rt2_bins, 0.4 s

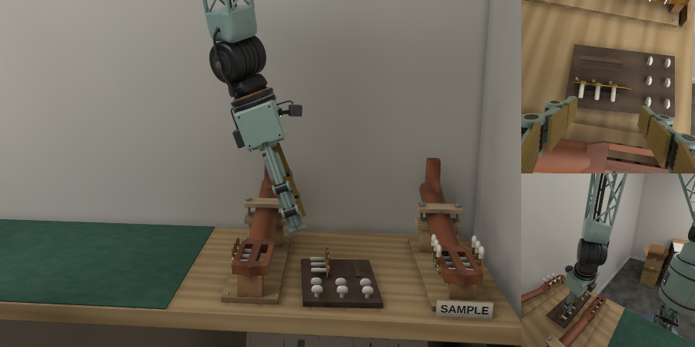R 562 523 137, 35 0 -94, 3 -100 1, 94. Camera 632 -880 513, -10 97 -20, 99 10 1

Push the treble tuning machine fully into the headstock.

0 174 150 106 128 129 133 119
